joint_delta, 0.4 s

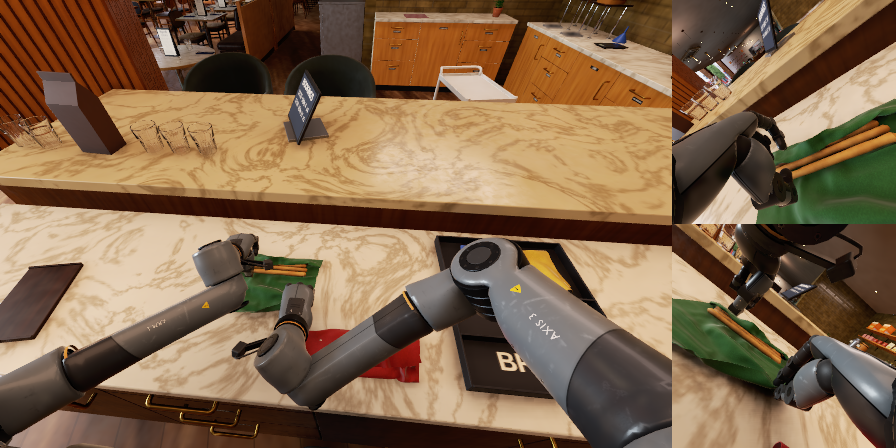R joints 71 10 -114 99 8 -93 131, 440 132 33, 38 1 -92, 92 1 38, 0, tips 16 39 124, 24 51 125, 6 51 125, -13 48 121. L joints 6 56 -38 116 4 -62 72, 540 276 53, 12 3 -99, -96 -23 -13, 15, tips 17 -25 108, 26 -68 109, 6 -44 75, -13 -40 67. Torso joints 809. Base. Head 6 46. Camera 131 8 645, 69 7 -72, 10 -100 0

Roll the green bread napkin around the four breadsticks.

R500500500500500499500501t504527488i499484493m500492496r499501500 L442581548551564553463501t500501500i500499500m500500499r500500500 B500500500
